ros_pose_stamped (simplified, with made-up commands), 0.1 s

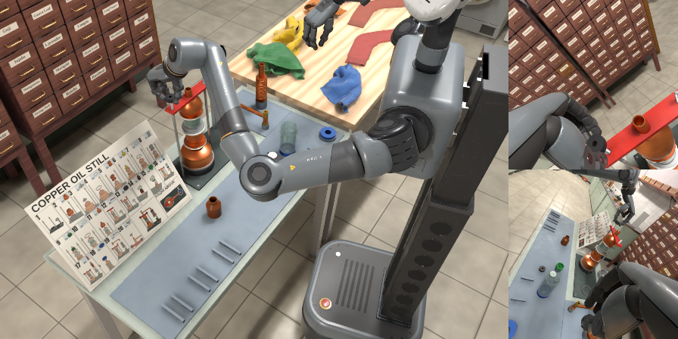R 365 -296 1119, 0 0 -100, 67 74 0, 9, tips 17 34 123, 25 60 124, 6 59 125, -13 40 67. L 692 101 1127, 0 -1 -100, -96 29 -1, 21, tips 16 -24 123, 25 -63 125, 6 -62 125, -14 -42 56. Base. Camera 141 992 1956, 22 -63 -74, -95 -32 0
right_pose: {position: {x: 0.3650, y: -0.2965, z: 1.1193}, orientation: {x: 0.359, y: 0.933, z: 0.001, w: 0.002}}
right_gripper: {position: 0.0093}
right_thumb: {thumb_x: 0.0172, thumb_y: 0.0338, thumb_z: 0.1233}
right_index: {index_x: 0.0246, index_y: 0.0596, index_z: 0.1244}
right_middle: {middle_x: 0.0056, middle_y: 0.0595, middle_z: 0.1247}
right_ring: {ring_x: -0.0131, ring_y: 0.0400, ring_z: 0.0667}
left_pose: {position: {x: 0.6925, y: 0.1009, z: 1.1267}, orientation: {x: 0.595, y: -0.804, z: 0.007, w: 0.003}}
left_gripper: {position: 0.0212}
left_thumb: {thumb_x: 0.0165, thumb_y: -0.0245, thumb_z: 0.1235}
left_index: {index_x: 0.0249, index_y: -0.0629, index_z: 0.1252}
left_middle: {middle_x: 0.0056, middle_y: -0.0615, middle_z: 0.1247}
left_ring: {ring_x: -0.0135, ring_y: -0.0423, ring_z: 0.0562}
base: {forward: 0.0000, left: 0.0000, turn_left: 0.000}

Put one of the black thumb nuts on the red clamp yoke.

right_pose: {position: {x: 0.3649, y: -0.2965, z: 1.1193}, orientation: {x: 0.359, y: 0.933, z: 0.001, w: 0.002}}
right_gripper: {position: 0.0091}
right_thumb: {thumb_x: 0.0172, thumb_y: 0.0331, thumb_z: 0.1233}
right_index: {index_x: 0.0246, index_y: 0.0604, index_z: 0.1249}
right_middle: {middle_x: 0.0056, middle_y: 0.0594, middle_z: 0.1248}
right_ring: {ring_x: -0.0133, ring_y: 0.0399, ring_z: 0.0661}
left_pose: {position: {x: 0.6926, y: 0.1007, z: 1.1206}, orientation: {x: 0.595, y: -0.803, z: 0.009, w: 0.008}}
left_gripper: {position: 0.0064}
left_thumb: {thumb_x: 0.0187, thumb_y: -0.0388, thumb_z: 0.1196}
left_index: {index_x: 0.0240, index_y: -0.0543, index_z: 0.1230}
left_middle: {middle_x: 0.0056, middle_y: -0.0561, middle_z: 0.1226}
left_ring: {ring_x: -0.0134, ring_y: -0.0423, ring_z: 0.0561}
